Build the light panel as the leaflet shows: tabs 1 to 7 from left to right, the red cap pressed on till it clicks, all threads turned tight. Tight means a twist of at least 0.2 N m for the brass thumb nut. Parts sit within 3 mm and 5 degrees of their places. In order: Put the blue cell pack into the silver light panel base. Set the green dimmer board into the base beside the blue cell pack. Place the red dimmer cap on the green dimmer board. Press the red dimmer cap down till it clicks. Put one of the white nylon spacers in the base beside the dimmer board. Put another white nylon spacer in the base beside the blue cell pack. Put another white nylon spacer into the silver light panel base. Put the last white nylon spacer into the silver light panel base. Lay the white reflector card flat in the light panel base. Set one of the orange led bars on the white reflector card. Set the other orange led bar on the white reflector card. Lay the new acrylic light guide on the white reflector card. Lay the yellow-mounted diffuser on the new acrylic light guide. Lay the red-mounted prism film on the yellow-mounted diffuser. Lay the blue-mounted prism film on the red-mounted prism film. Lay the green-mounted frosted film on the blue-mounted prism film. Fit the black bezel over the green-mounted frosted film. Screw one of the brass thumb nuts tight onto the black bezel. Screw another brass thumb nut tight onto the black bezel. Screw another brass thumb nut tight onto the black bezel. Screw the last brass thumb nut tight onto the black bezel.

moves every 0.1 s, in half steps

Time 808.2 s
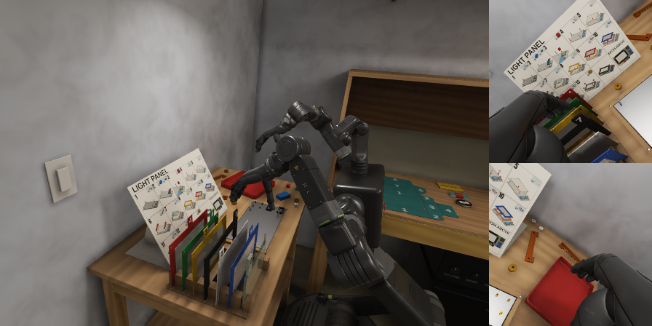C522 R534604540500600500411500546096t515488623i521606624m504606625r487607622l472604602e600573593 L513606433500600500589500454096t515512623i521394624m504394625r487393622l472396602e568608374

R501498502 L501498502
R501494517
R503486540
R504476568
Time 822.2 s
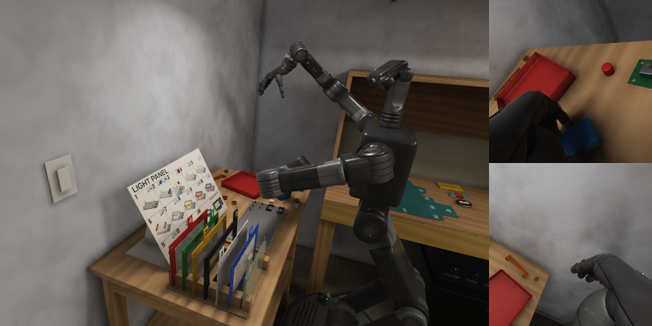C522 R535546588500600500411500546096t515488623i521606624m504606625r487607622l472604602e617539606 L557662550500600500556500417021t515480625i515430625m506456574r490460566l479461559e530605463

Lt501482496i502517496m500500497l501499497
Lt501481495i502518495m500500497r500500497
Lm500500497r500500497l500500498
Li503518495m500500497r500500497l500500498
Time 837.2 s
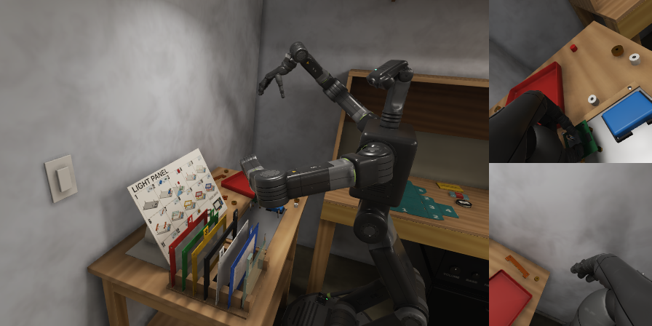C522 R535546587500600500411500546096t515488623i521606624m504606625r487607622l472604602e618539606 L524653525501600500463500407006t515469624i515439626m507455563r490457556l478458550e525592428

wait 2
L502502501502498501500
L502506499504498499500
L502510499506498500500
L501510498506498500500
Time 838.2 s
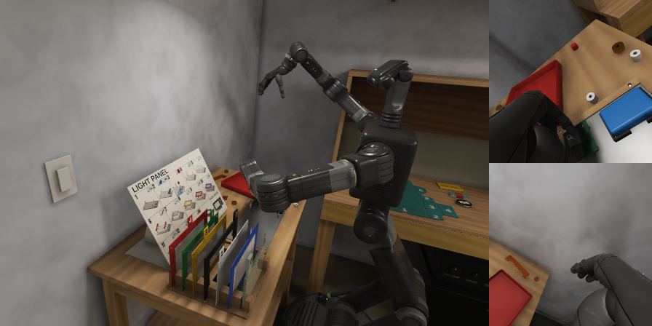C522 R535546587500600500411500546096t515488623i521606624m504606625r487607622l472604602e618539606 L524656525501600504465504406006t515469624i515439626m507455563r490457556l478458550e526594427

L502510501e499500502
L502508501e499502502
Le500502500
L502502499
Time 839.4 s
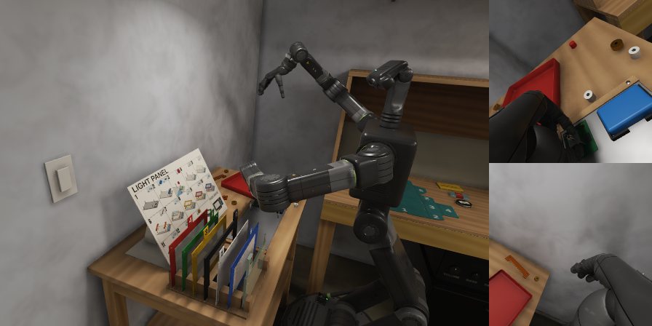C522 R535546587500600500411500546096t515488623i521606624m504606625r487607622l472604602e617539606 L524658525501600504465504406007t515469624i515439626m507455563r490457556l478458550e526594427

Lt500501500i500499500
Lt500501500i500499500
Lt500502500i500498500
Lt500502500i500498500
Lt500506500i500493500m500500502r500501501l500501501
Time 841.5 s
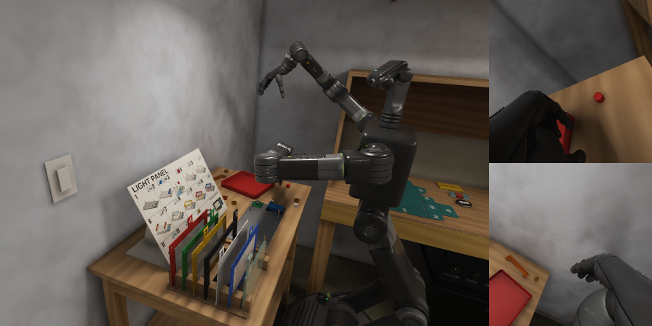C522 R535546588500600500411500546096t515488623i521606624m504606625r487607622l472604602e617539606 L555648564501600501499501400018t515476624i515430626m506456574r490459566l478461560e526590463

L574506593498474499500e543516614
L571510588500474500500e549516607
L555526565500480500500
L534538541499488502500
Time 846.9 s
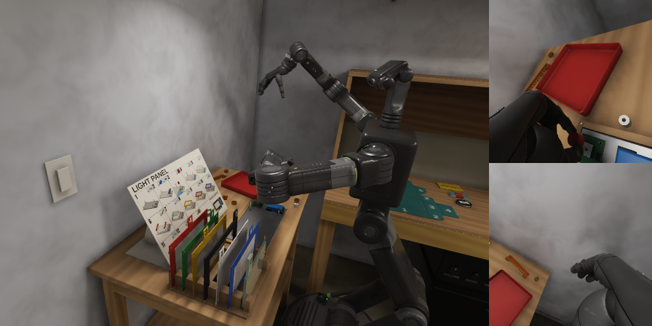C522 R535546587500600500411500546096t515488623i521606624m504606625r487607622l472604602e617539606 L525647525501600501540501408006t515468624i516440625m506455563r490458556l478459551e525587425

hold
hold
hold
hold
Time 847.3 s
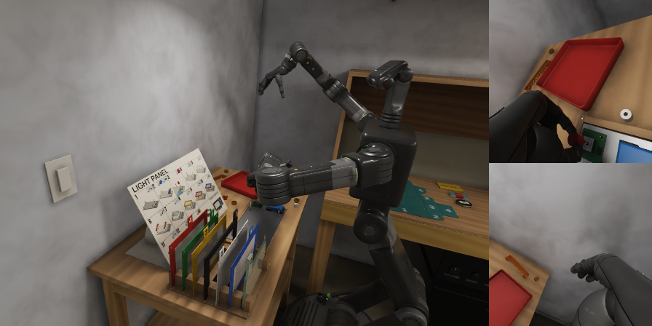C522 R535546588500600500411500546096t515488623i521606624m504606625r487607622l472604602e617539606 L524648524501600501540500408006t515468624i516440625m506455563r490458556l478459551e526588424

L502498499
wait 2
L502502501
L502508501501498498500
L501510502501498496500
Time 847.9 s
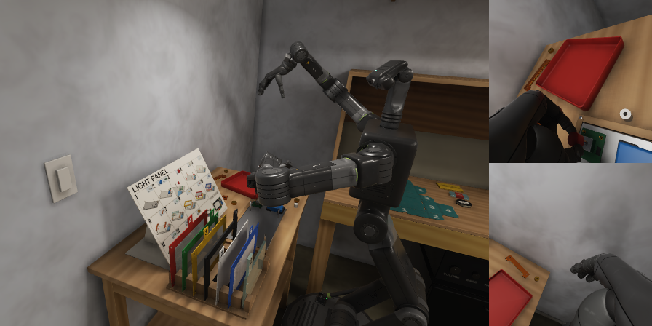C522 R535546587500600500411500546096t515488623i521606624m504606625r487607622l472604602e617539606 L524649524501600501541500409006t515468624i516440625m506455563r490458556l478459551e526588424

L502510501501500496500
L502508501
L502510501502500499500
L500508500
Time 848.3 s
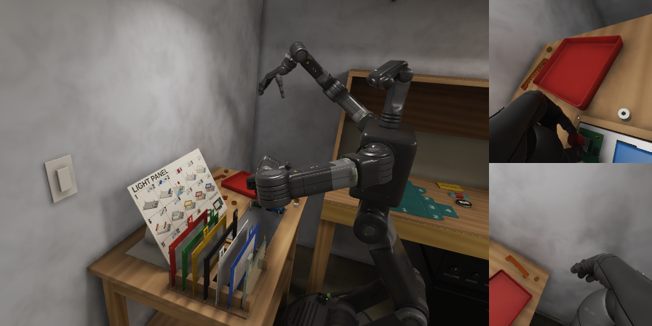C522 R535546587500600500411500546096t515488623i521606624m504606625r487607622l472604602e617539606 L524651525503600502540500409006t515468624i516440625m506455563r490458556l478459551e526589424

L500508500
L501508498
L502510499
L502510499
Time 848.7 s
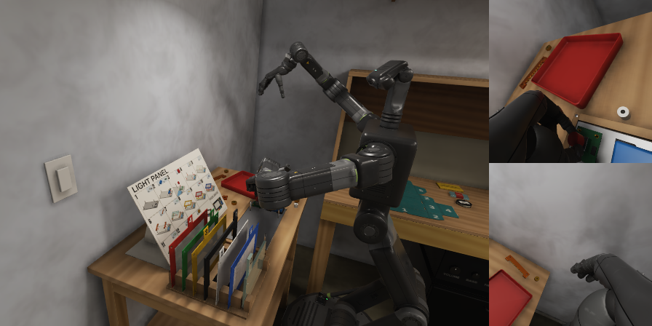C522 R535546587500600500411500546096t515488623i521606624m504606625r487607622l472604602e617539606 L524653524503600502541500409006t515468624i516440625m506455563r490458556l478459551e526591424

L502510501
Lt503487496i502514495r500499499
hold
hold
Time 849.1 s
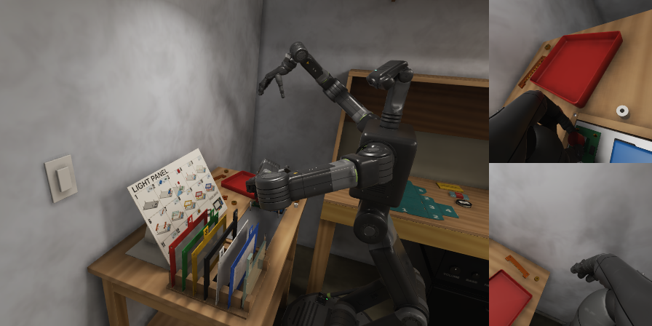C522 R535546587500600500411500546096t515488623i521606624m504606625r487607622l472604602e617539606 L524654525503600502541501409006t516469624i516440625m506455563r490458556l478459551e526591424

L502498499t501490498i501510497
Lt500497499i500503499
Lt499500500i500499500
Lt500501500i500499500
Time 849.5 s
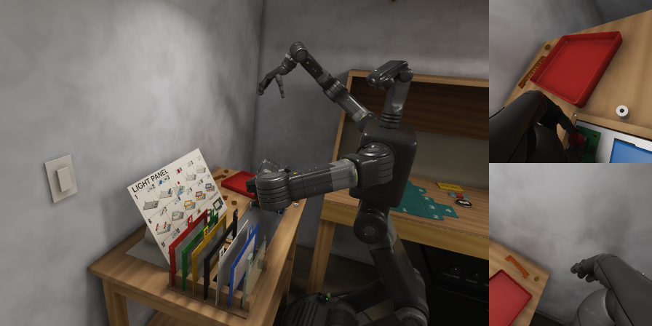C522 R535546587500600500411500546096t515488623i521606624m504606625r487607622l472604602e617539606 L524654525503600502541501409008t515470624i515439625m506455563r490457556l478459551e526591424

Lt500502500i500498500
Lt500502500i500498500
Lt500506500i499493500m500500502r500501502l500501501
Lt500504500m500499504r500501504l501502503
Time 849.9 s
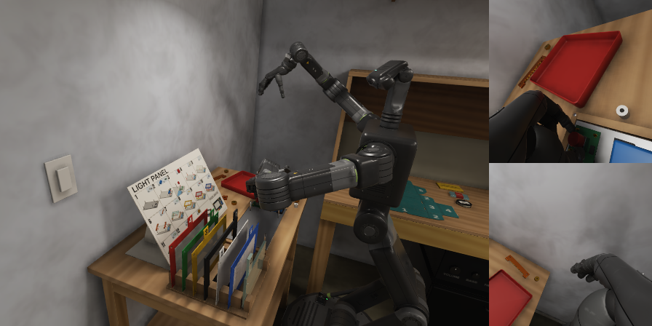C522 R535546587500600500411500546096t515488623i521606624m504606625r487607622l472604602e617539606 L524655525503600502541501409015t515474624i515434625m506455564r490458557l478459551e526591424

Li500495500m500500505l500502505
Lm500502508r500501506
L502494499m500502506
L502478499502500501500m500500502r500500504l501500502
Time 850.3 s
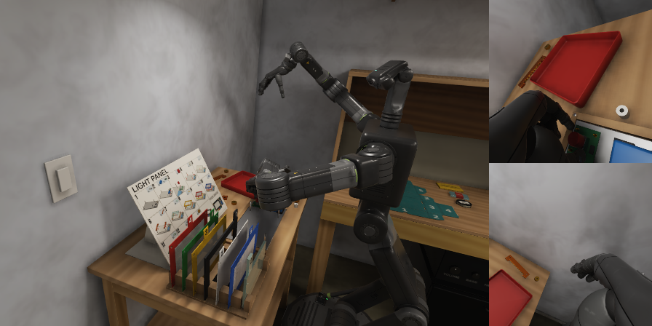C522 R535546587500600500411500546096t515488623i521606624m504606625r487607622l472604602e617539606 L524654525503600502541501409017t515475624i515430626m506457571r490459562l478461556e526591424

L501462498506500502500m500500502r500500502e499480487
L501462496515500504500m500500502r500500502l501500502
L502472494525500507500l500500502
L502482492531500507500m500500502r500500502
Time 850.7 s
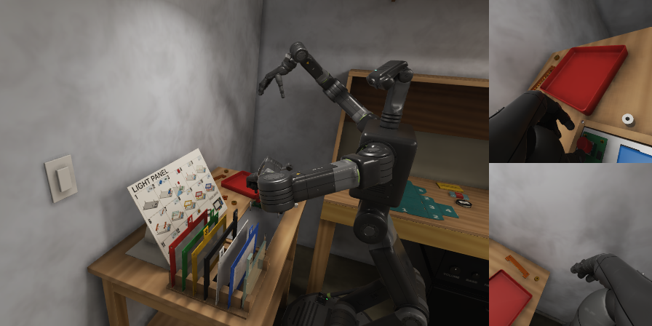C522 R535546588500600500411500546096t515488623i521606624m504606625r487607622l472604602e617539606 L524648524500599514540512409017t515476624i515430626m507457573r490459565l479461558e527590419

L502482492533500507500
L502486492529500508500l500500501
L502488494525500507500
L503492497515500504500
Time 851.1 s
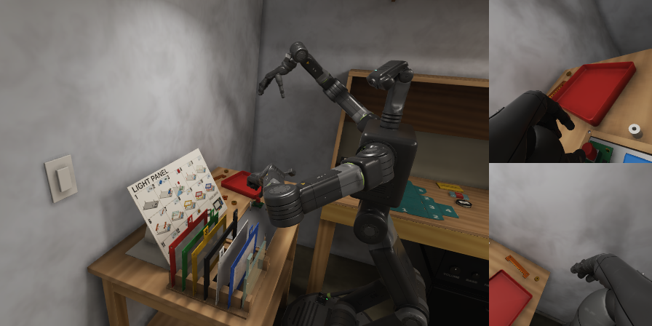C522 R535546587500600500411500546096t515488623i521606624m504606625r487607622l472604602e617539606 L524645524496595532539531413017t515476624i515430626m507457574r490459566l479461560e532595410

hold
L502496501502500501500
L500498500
hold
hold
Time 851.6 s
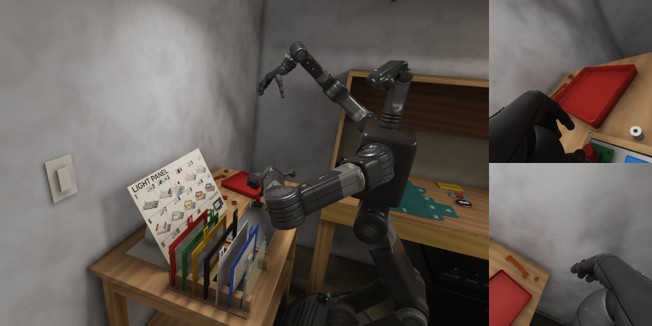C522 R535546587500600500411500546096t515488623i521606624m504606625r487607622l472604602e617539606 L524645524495594533539532414017t515476624i515430626m507457574r490459566l478461560e533596409

hold
hold
hold
L501498502
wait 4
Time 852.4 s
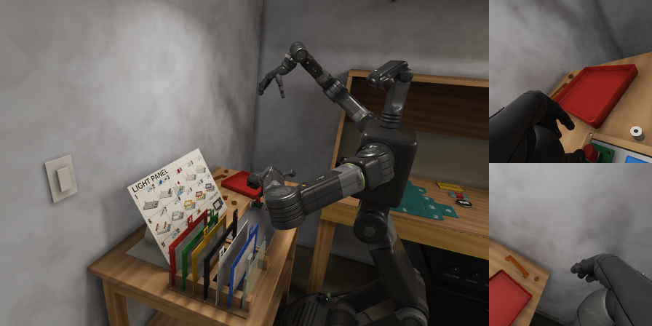C522 R535546587500600500411500546096t515488623i521606624m504606625r487607622l472604602e617539606 L524645524495594533539532414017t515476624i515430626m507457574r490459566l478461560e533596409

Lt515495500i500489500m499500502r500501501
Lt540475492i500467497m498488532r499500517l500501506
Lt550455477i507441483m496445551r496473548l496492530
Lt535442461i510441474m497400529r493421545l487457544
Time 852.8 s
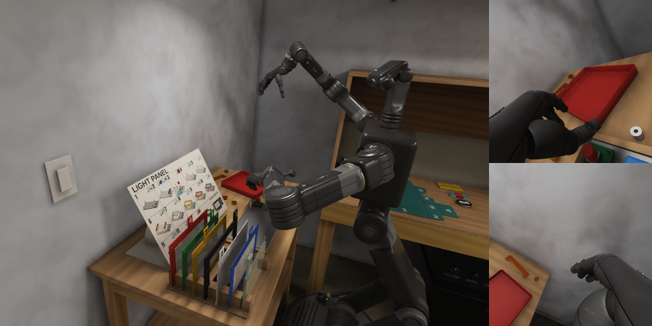C522 R535546587500600500411500546096t515488623i521606624m504606625r487607622l472604602e617539606 L524645524495594533539532414019t554455618i516397622m504444609r489459588l480461570e533596409

Lt501441455i509461475m500403494r493403515l478427525
Lt489462471i506484486r496424484l484430498
Lt492483486i502498498m502489492r500475487l493464488
Lt497499500i498508509m500509507r500496497l499488492
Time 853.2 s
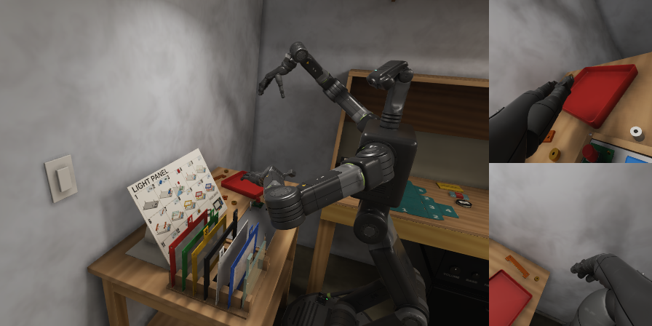C522 R535546587500600500411500546096t515488623i521606624m504606625r487607622l472604602e617539606 L524645524495594533539532414028t560398575i526359600m504351607r483363604l458386593e532596409

Lt497515510i491538526m499545521r501520511l500504503
Lt488529514i490570527m500587501r504568510l506534512
Lt477541508i495575516m502590464r507592476l516569496
Lt468543495i500556501m502557453r506571452l518567466
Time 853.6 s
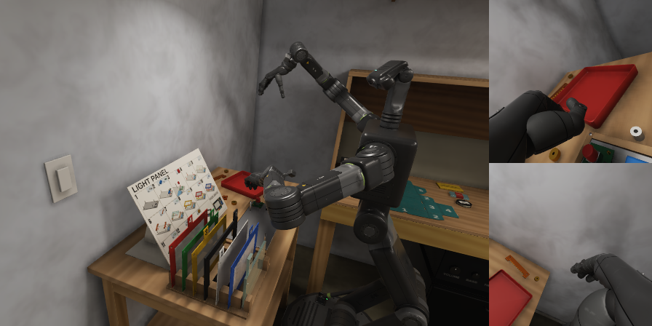C522 R535546587500600500411500546096t515488623i521606624m504606625r487607622l472604602e617539606 L524645524495594533539532414000t546424589i516423629m504439611r487431613l471422604e533596409

Lt476531492i502529496m502518468r504529457l507540460
Lt487514494i500510498l504510474
Lt495505498i500504499m500501494r500501493l503500492
L502500501t498502499i500502499m500500495r500500495l501500495
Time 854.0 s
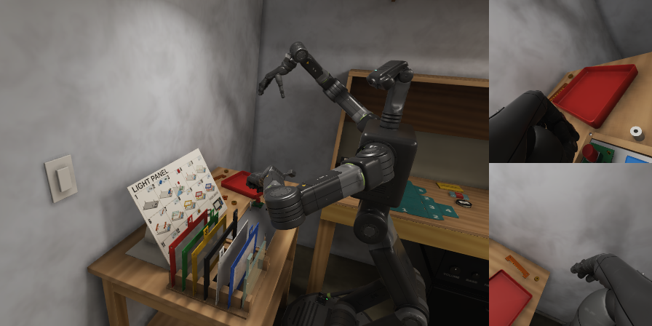C522 R535546587500600500411500546096t515488623i521606624m504606625r487607622l472604602e617539606 L524645524495594533539532414000t523453581i517450625m506457578r490460570l476462563e533596409

L504514499502498501500i500503499l501499496
L505528497t499502500
L505532497t499501500
L502524499
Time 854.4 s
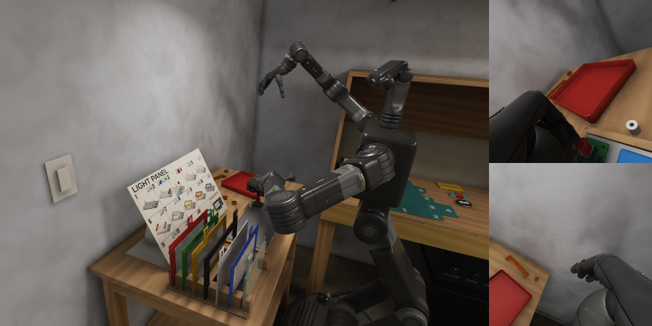C522 R535546587500600500411500546096t515488623i521606624m504606625r487607622l472604602e617539606 L524650524495594534540533415000t521456581i517452624m506456574r490460566l477461560e534599409

L504512501
hold
hold
hold
L502502499
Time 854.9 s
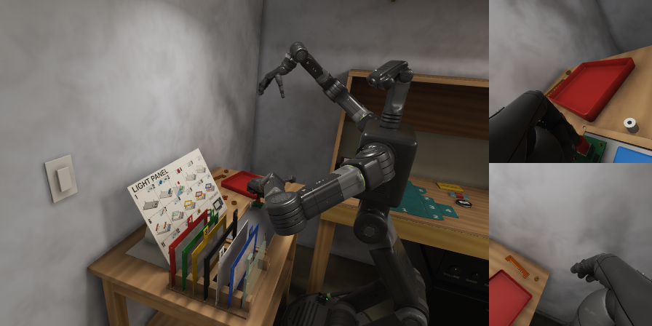C522 R535546587500600500411500546096t515488623i521606624m504606625r487607622l472604602e617539606 L524651524495594534540533415000t521456580i517452624m506456574r490460566l477461560e534600409

L502506499i500499500
L501512498
L501518498i500501500
L502522499i500501500
